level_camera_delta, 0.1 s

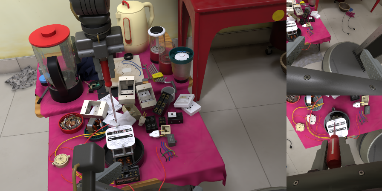R -140 503 670, 0 100 0, 99 0 15, 20. L -19 380 250, 39 49 78, 91 -5 -42, 110. Camera 808, -6 66 75, 100 9 0

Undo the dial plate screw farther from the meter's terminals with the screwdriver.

R502500499500557500480 L500500500
